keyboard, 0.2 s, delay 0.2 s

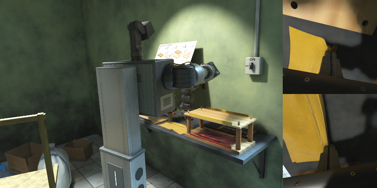R 316 542 1432, 0 100 0, 80 0 60, 2. L 203 542 1582, 0 100 0, 80 0 60, 2. Base. Camera 1368, -1 19 98, 100 6 0

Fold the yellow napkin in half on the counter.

R> d1 f2 x1 L> d2 f3 w1 z2
